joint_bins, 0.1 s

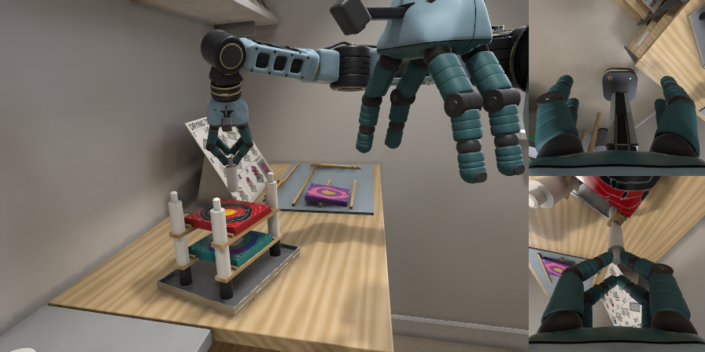R joints 89 50 -79 64 66 -107 26, 556 -457 216, -7 -34 -94, 96 -27 3, 6, tips 18 -11 130, 19 11 131, -19 6 128, -19 -6 128. L joints 107 17 -87 77 -76 101 -29, 498 40 303, 0 0 -100, 0 -100 0, 112, tips 19 66 131, 19 -66 131, -19 -66 131, -19 66 131. Torso joints 711. Base. Camera 739 294 372, -31 -91 -26, -94 34 -6

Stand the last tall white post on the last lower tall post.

127 128 128 128 128 129 128 0 128 128 128 128 128 128 128 128 128 128 128 128 128 128 128 128 128 128 128 255 128 128 128 128 128 128 128 128 128 128 128 128 128 128 128 128
